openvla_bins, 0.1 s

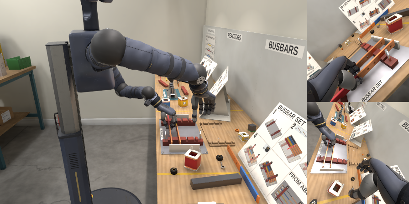R 185 54 904, 1 93 36, 52 -31 80, 69, tips 15 5 124, 21 88 126, 4 89 126, -13 92 122, -28 94 107. L 89 137 1226, 10 95 30, -97 2 25, 6, tips 15 -36 124, 21 -58 125, 3 -54 125, -13 -51 122, -28 -52 109. Base. Camera 1464, -1 -93 -36

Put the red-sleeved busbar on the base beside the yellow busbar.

146 139 127 127 148 135 125 128 132 128 128 126 128 128 125 128 128 125 128 128 121 128 128 125 127 128 128 128 51 128 133 128 128 123 128 128 122 128 129 124 127 128 122 128 128 128 128
